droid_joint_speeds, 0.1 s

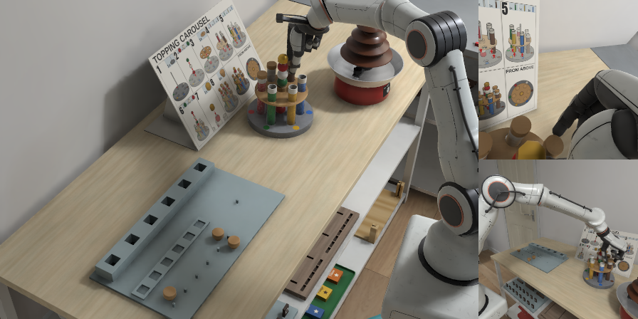R joints 40 29 83 -23 37 26, 635 -479 166, 13 7 -99, 45 -89 -1, 17, tips 21 39 177, 21 94 178, 9 61 104, -14 58 91, -31 56 82. Torso joints 420. Base. Camera 114 1178 1290, 29 -70 -66, -92 -39 0

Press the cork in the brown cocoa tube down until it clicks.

[0.00, -0.05, -0.08, 0.01, 0.14, -0.09, 0.87, 0.000, 0.000, 0.000, 0.000, 0.000, 0.000, 0.000, 0.000, 0.000, 0.000, 0.002, 0.013, -0.007, 0.000, 0.018, 0.000, 0.000, 0.000, 0.00]
